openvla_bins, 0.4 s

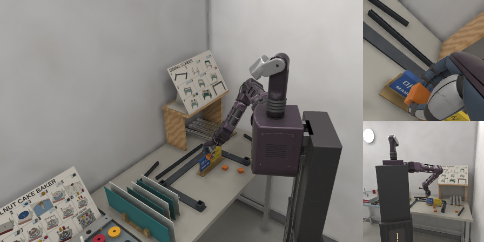R 150 190 1683, 7 86 50, -71 -31 64, 24, tips 12 20 104, 17 57 105, 3 57 106, -11 52 103, -23 53 92. Base. Camera 1157, -7 -87 -50

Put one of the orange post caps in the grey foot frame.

164 186 129 128 116 120 31 128 128 128 128 128 128 128 128 128 128 128 128 128 128 128 128 128 128
